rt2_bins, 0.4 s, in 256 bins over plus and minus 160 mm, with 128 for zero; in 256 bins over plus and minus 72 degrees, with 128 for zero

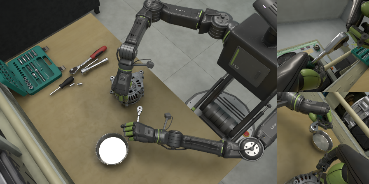R 547 -286 895, 2 0 -100, 83 56 1, 2, tips 15 38 123, 24 55 125, 6 56 124, -10 41 57, -21 41 52. L 664 -165 905, 63 -63 -46, -30 35 -89, 0, tips 24 -67 106, 21 -45 62, 6 -40 64, -10 -39 62, -18 -34 50. Camera 855 181 1968, -30 -37 -88, -76 65 -1

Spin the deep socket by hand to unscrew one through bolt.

0 129 127 127 126 129 200 255 128 128 128 128 128 128 128 128 128 128 129 127 128 129 127 128 128 128 128 128 128 255 128 128 128 128 128 128 128 128 128 128 128 128 128 128 128
